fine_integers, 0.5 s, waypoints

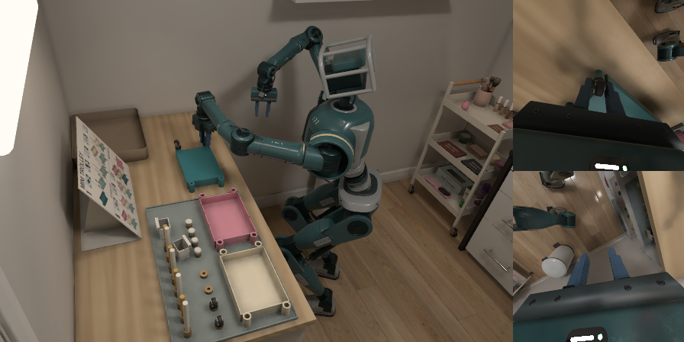R 371 -127 149, 2 0 -100, 95 30 1, 36. L 580 43 58, 0 -1 -100, -89 45 -1, 25. Base. Camera 60 1423 1049, 16 -77 -61, -97 -25 7
37130,-12681,14877,18525,25231,153,3583,57956,4265,5786,16446,-26725,190,2454,0,0,0

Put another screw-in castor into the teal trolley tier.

37102,-12668,14839,18564,25282,193,3583,57952,4254,5463,2416,-31399,177,0,-14,20,-3
